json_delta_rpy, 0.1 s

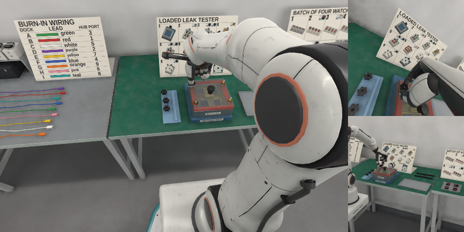R 601 2 122, -1 1 -100, 95 -32 -1, 8, tips 22 48 175, 22 90 177, 10 63 89, -14 60 80, -31 59 73. Base. Head -6 54. Camera 14 149 673, 58 -6 -81, -10 -99 0

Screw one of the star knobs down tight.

{"arm": {"position": {"x": 0.1, "y": 0.2, "z": 1.0}, "rotation": {"roll": -0.2, "pitch": -0.3, "yaw": -5.9}, "grip": 0.00}}
